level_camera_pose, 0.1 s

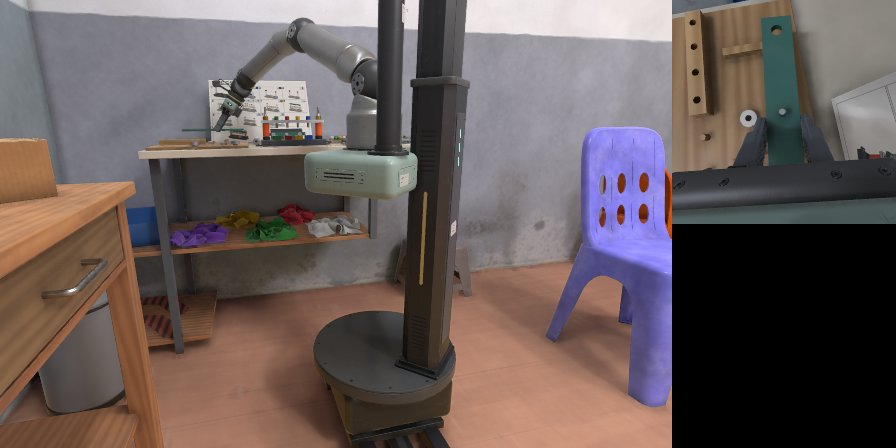R -465 11 1515, -55 83 -7, -14 0 99, 35. Base. Camera 876, 0 26 97, 100 1 0
R384503629445583493486500599035 B500500500

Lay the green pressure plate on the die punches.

R395497626445583491484500599025
